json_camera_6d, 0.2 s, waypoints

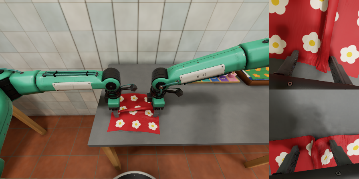R 104 103 598, 1 69 72, 3 72 -69, 66. L -93 104 596, -1 69 72, 4 72 -69, 66. Base. Head 0 46. Camera 516, 0 -70 -72
{"right": {"position": [0.104, 0.103, 0.598], "rotation": [1.000, -0.025, 0.016, 0.029, 0.720, -0.693], "gripper": 0.066}, "left": {"position": [-0.093, 0.104, 0.596], "rotation": [0.999, -0.024, 0.030, 0.038, 0.719, -0.694], "gripper": 0.066}, "base": [0.000, 0.000, 0.000], "head": [0.003, 0.798]}

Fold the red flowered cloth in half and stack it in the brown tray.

{"right": {"position": [0.104, 0.106, 0.601], "rotation": [1.000, -0.026, 0.016, 0.030, 0.719, -0.694], "gripper": 0.076}, "left": {"position": [-0.093, 0.108, 0.599], "rotation": [0.999, -0.024, 0.030, 0.038, 0.718, -0.695], "gripper": 0.076}, "base": [0.000, 0.000, 0.000], "head": [0.003, 0.798]}
